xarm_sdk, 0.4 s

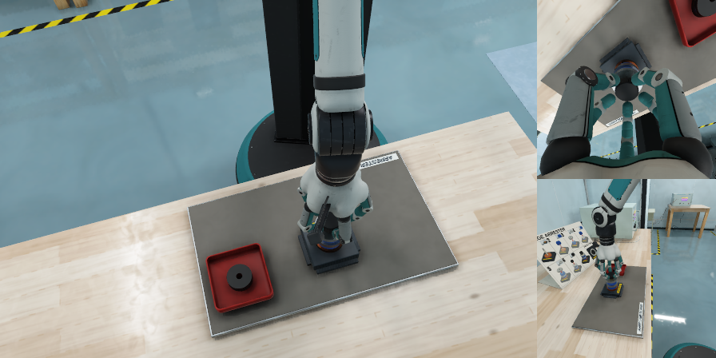R 616 81 125, 0 -1 -100, -92 -40 0, 40, tips 0 -30 145, 27 -11 146, 18 21 146, -14 23 146, -26 -7 146. Camera 982 79 833, -52 -14 -84, -14 99 -8
arm.set_servo_cartesian([615.5, 81.3, 124.7, -180.0, -0.3, -66.6])
arm.set_gripper_position(214)
arm.move_thumb(0.0, -29.6, 145.5)
arm.move_index(26.6, -10.8, 146.4)
arm.move_middle(18.1, 21.0, 145.6)
arm.move_ring(-13.9, 22.6, 145.7)
arm.move_little(-26.4, -6.6, 145.7)

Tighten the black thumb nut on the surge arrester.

arm.set_servo_cartesian([615.1, 81.4, 173.1, -178.8, -0.3, -66.7])
arm.set_gripper_position(412)
arm.move_thumb(0.0, -48.8, 147.0)
arm.move_index(45.5, -15.1, 147.0)
arm.move_middle(27.8, 38.5, 146.5)
arm.move_ring(-27.5, 38.3, 146.7)
arm.move_little(-45.0, -15.0, 147.1)
